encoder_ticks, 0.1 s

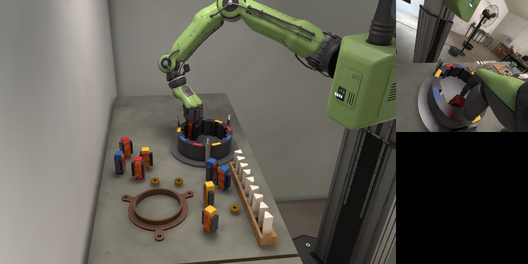R joints -56 138 79 68 41, 448 -363 87, -1 -1 -100, -32 95 0, 19, tips 15 23 124, 15 69 125, 7 45 72, -10 40 66. Torso joints 663. Base. Camera 946 692 725, -38 -77 -50, -90 43 2
1413,3613,2944,2821,2512,19,15,23,124,15,69,125,7,45,72,-10,40,66,663,0,0,2048

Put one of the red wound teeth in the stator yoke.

1408,3613,2945,2817,2509,18,15,23,124,15,68,125,7,44,73,-10,40,66,674,0,0,2048
